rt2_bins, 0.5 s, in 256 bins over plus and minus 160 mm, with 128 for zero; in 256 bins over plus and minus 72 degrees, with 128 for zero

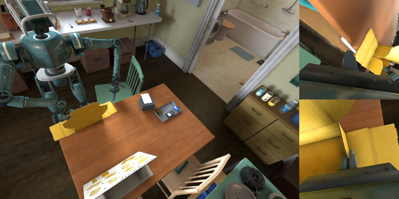R 487 -45 18, 40 2 -92, 5 -100 0, 3. L 385 354 9, 52 -41 -75, 36 -69 63, 0. Base. Camera 1241 -14 1147, -47 45 -76, 55 82 16

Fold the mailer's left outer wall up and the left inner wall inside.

0 128 128 128 128 128 128 254 130 123 109 128 125 124 255 128 128 128
